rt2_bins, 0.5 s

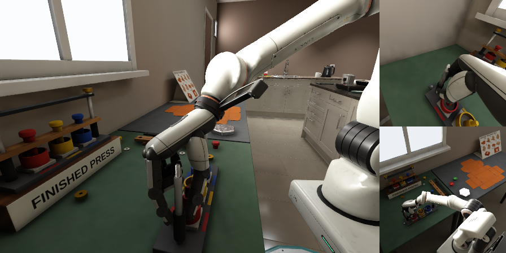R 541 186 81, -8 34 -94, 95 32 4, 5, tips 22 48 176, 22 85 178, 9 64 89, -15 61 80, -31 60 72. Base. Camera 509 453 337, 4 -94 -33, -100 -4 0

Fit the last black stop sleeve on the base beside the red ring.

0 128 128 119 128 128 128 255 128 124 129 127 132 129 128 128 128 128 128 128 128 128 128 128 128 128
